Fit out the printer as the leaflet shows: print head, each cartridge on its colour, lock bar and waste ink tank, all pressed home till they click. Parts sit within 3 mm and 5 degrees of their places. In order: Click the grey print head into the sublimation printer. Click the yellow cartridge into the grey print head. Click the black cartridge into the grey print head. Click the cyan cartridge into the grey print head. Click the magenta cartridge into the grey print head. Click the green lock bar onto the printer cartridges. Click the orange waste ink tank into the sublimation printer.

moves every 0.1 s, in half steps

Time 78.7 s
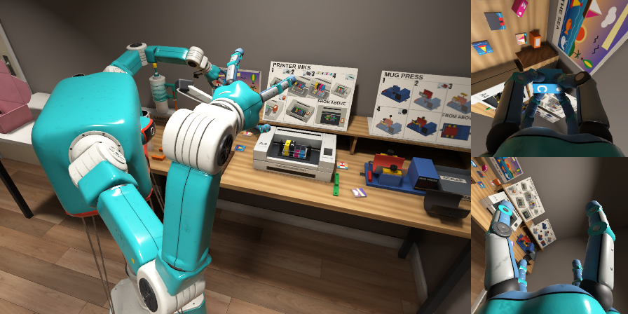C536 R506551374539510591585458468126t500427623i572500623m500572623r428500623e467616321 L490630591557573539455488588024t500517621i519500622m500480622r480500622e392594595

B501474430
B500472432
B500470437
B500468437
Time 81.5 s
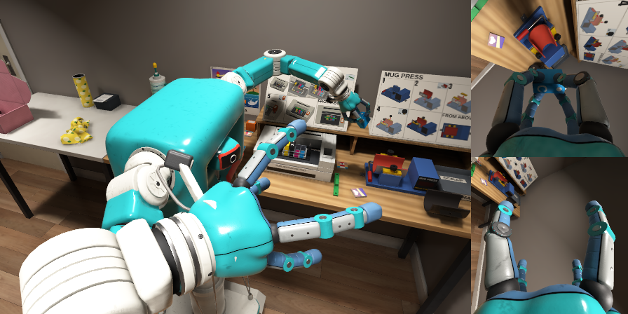C536 R520551308583510555554458427126t500427623i572500623m500572623r428500623e458616285 L624630500569573502510488599024t500517621i519500622m500480622r480500622e544594557

Li457499457r544499457 B528464522
Li457499457r544499457 B516465523
Li457499457r544499457
Li457499457r544499457
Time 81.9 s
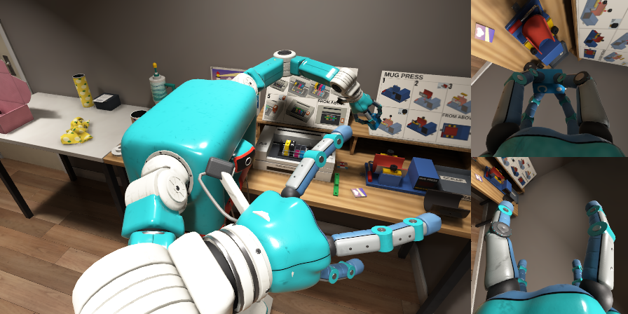C536 R530551306582510557555458428126t500427623i572500623m500572623r428500623e468616282 L630630500568573503508488599024t500517621i519500622m500480622r480500622e548594555

Li457499457r544499457
Li457499457m499544452r544499456
Li457499457m499544452r544499456
L498496500i457499457m499544452r544499456
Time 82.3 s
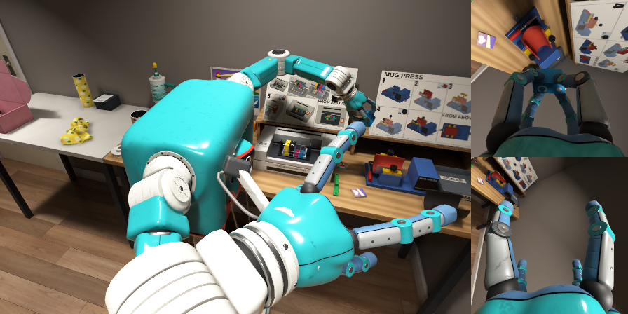C536 R532552307581510558557458429126t500427623i572500623m500572623r428500623e471616282 L628630503568573505506488599024t500517621i519500622m500480622r480500622e546594557

Li457499457m499544452r544499456
Li457499457m499544452r544499456
Li457499457m499544452r544499456
Li457499457m499544452r544499456
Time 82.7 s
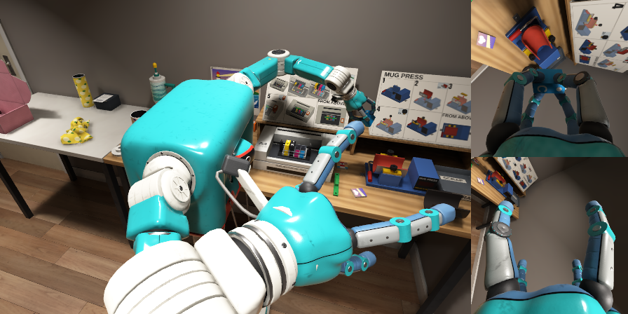C536 R532551307581510558557458429126t500427623i572500623m500572623r428500623e471616282 L628630503568573505506488599024t500517621i519500622m500480622r480500622e546594557

L494498499498500502500i457499457m499544452r544499456 B500500500
L481502490497498510500t500471478i457499457m499544452r544499456
L468508479494494521500i457498457m499544452r544499456
L451510471491490531500i457498457m499544452r544498456
